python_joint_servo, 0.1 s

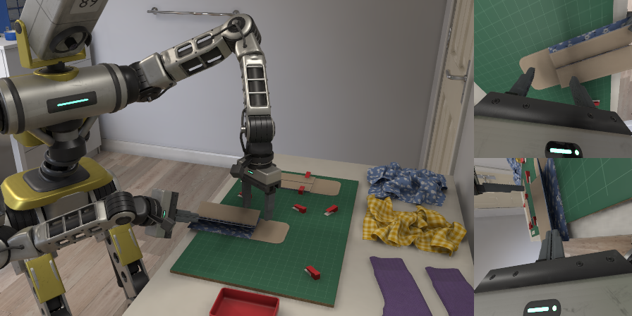R joints 16 4 -52 104 -131 55 39, 309 186 38, 5 90 -44, 25 -44 -86, 0. L joints -51 138 24 104 -66 50 -57, 429 297 72, 0 0 -100, -100 5 0, 70. Torso joints 330. Base. Camera 1141 -407 638, -69 61 -39, 67 75 0
right.servo_j([0.273, 0.075, -0.916, 1.824, -2.280, 0.955, 0.675])
right.gripper.move(0.000)
left.servo_j([-0.896, 2.400, 0.413, 1.821, -1.144, 0.873, -0.989])
left.gripper.move(0.070)
torso.move(0.330)
base.move(0.000, 0.000, 0.000)

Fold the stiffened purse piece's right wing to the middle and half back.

right.servo_j([0.274, 0.075, -0.916, 1.827, -2.282, 0.959, 0.678])
left.servo_j([-0.886, 2.409, 0.413, 1.840, -1.149, 0.876, -0.668])
left.gripper.move(0.061)
torso.move(0.328)
